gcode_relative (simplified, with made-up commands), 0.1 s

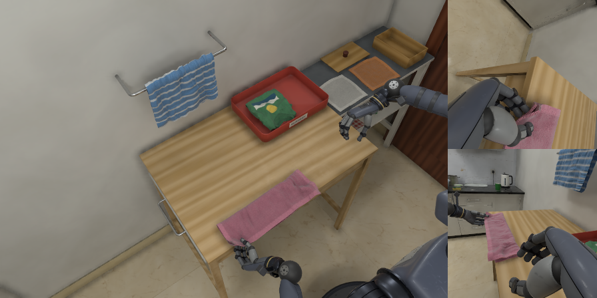R 558 -201 993, -37 48 -79, 51 82 26, 35, tips 15 22 124, 21 72 125, 4 72 125, -13 72 122, -28 74 110. L 483 344 837, 99 -7 -12, 3 -71 71, 15, tips 15 -32 124, 21 -63 125, 4 -63 125, -13 -61 122, -28 -63 110. Base. Camera 48 549 2099, 53 -24 -81, -50 -86 -8

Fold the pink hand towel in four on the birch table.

T1 G91 G1 X0.0 Y0.0 Z0.0 A0.0 B0.0 C0.0 S35.2
T2 G91 G1 X1.0 Y0.0 Z0.9 A0.0 B0.0 C0.0 S7.6
T2 M100 (thumb) 0.2 -2.8 -0.1
T2 M100 (index) 0.0 1.6 0.1
T2 M100 (middle) 0.0 1.5 0.1
T2 M100 (ring) 0.0 1.9 0.0
T2 M100 (little) -0.1 2.1 0.0
